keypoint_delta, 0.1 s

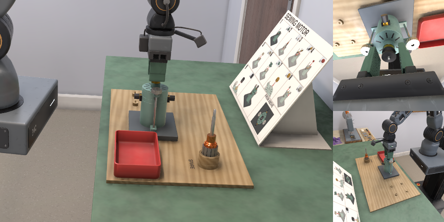R 14 450 1303, 0 100 0, 8 0 -100, 38. Base. Camera 1409, 3 39 92, 100 -8 0

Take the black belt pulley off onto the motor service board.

R500500500502500479498500521 B500500500
